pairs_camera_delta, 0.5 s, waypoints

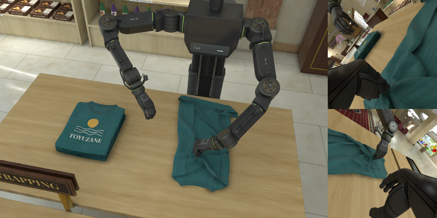R -75 18 1475, -1 70 71, 68 53 -51, 44, tips 13 11 105, 17 68 105, 3 67 105, -11 67 102, -23 69 92. L 170 213 1460, -15 73 67, 89 40 -23, 0, tips 10 -39 104, 18 -39 105, 3 -42 107, -11 -38 102, -24 -40 92. Base. Camera 2055, 1 -70 -71

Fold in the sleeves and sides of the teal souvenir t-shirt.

R: position x=+0 y=+0 z=+0 thumb thumb_x=+0 thumb_y=+0 thumb_z=+0 index index_x=+0 index_y=+0 index_z=+1 middle middle_x=+0 middle_y=+1 middle_z=+0 ring ring_x=+0 ring_y=-1 ring_z=+0 little little_x=+0 little_y=+0 little_z=+0 | L: position x=-14 y=+3 z=+0 rotation rx=-0.4 ry=-0.3 rz=-0.4 thumb thumb_x=+7 thumb_y=-31 thumb_z=-20 index index_x=-3 index_y=+19 index_z=-11 middle middle_x=+3 middle_y=+13 middle_z=-8 ring ring_x=+0 ring_y=+0 ring_z=+0 little little_x=+0 little_y=+0 little_z=+0
